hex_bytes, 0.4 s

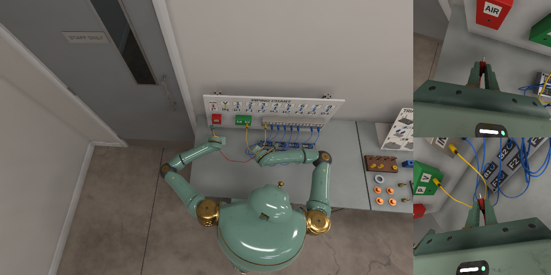R 207 1336 490, 7 85 52, 75 30 -59, 13. L -49 1363 595, 3 84 54, 100 0 -5, 13. Base. Camera 1520, -8 91 40, 100 8 0

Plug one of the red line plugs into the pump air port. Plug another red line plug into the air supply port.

7053C3A49B456EA4F9FEDA087E19707CA808854FFF800800800
